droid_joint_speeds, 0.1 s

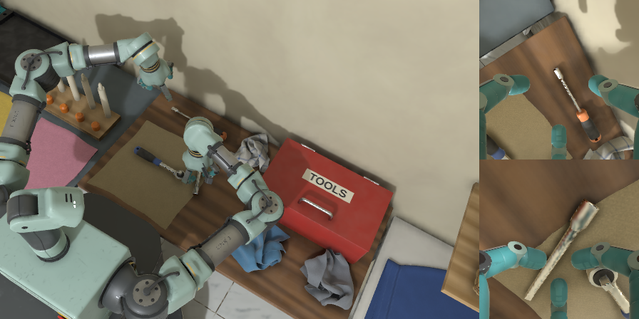R joints 83 23 -80 100 126 -121 5, 487 -72 26, 0 0 -100, -39 92 0, 28, tips 0 -22 133, 19 11 132, -19 11 133. L joints 104 28 -94 78 -123 100 19, 645 167 151, 31 -1 -95, 95 -1 31, 69, tips 0 43 146, 37 -21 146, -37 -21 146. Torso joints 242. Base. Camera -85 -412 1232, 49 18 -85, 49 -87 10

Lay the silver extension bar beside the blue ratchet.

[-0.11, 0.00, 0.00, -0.01, -0.13, 0.04, -0.04, 0.80, 0.000, 0.000, 0.000, 0.000, 0.000, 0.000, 0.000, 0.000, 0.000, 0.00, 0.00, 0.00, 0.00, 0.00, 0.00, 0.00, 0.51, 0.000, 0.000, 0.000, 0.000, 0.000, 0.000, 0.000, 0.000, 0.000, 0.000, 0.000, 0.000, 0.00]
